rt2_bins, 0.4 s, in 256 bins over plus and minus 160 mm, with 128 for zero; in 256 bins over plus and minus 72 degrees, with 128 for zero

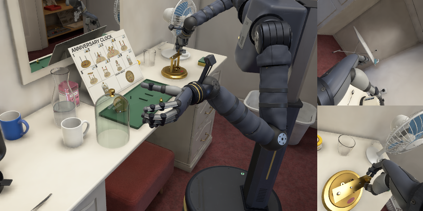R 373 -510 136, 0 0 -100, 29 -96 0, 24, tips 15 27 124, 24 66 125, 6 66 126, -10 40 66, -21 39 59. L 447 562 390, 97 20 12, 19 -98 10, 96, tips 15 12 123, 21 -106 124, 4 -106 125, -13 -107 122, -28 -104 102. Camera 373 1229 762, 5 -86 -51, -99 -9 5

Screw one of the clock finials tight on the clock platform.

0 128 128 128 128 129 201 190 128 128 128 128 128 128 128 128 128 128 128 128 128 128 128 128 128 128 128 128 128 0 128 128 128 128 128 128 128 128 128 128 128 128 128 128 128
